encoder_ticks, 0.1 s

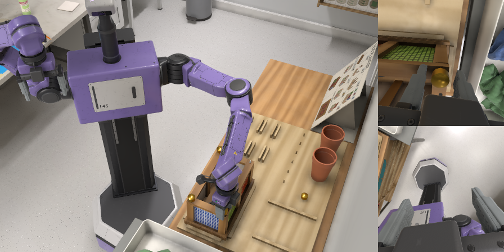R joints 169 28 51 75 41 -160 108, 374 -200 600, 0 0 -100, 0 -100 0, 94. L joints 100 43 74 72 -49 -101 104, 609 296 171, 0 0 -100, 71 -71 0, 44. Torso joints 760. Base. Camera 1416 23 1454, -68 13 -72, 20 98 -1
3975,2369,2627,2905,2517,228,3276,94,3187,2538,2895,2867,1491,896,3231,44,760,0,0,2048

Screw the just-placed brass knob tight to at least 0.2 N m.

3976,2367,2625,2903,2520,226,3276,94,3189,2537,2894,2866,1492,894,3273,10,759,0,0,2048
